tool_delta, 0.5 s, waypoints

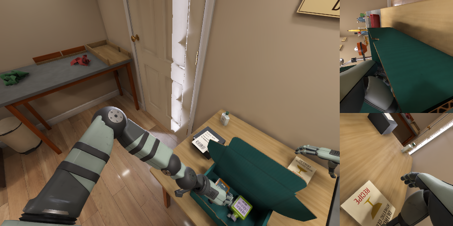R 608 582 274, -2 100 4, -60 -5 80, 81, tips 12 -27 93, 18 104 95, 3 106 95, -11 106 92. L 192 622 179, 46 77 44, -68 -1 73, 53, tips 13 -6 104, 17 -70 106, 3 -72 105, -11 -72 102. Base. Head 7 45. Camera 663, 0 70 71, 100 0 0

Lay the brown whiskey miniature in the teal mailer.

R501497556t500506505i500490508m500490508r500490507 L481500468500500500518t499510500i500489500m500488500r500489500
